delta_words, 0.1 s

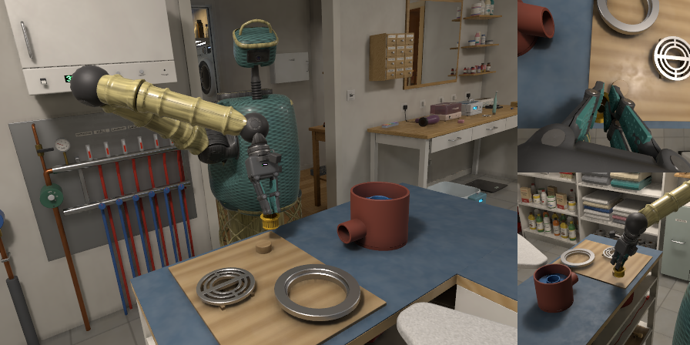R 3 356 867, 13 92 -38, -95 0 -32, 12. Camera 465, -2 28 96, 100 8 0

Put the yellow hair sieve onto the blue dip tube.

R right 36 up 35 near 3 ccw 2 close 12
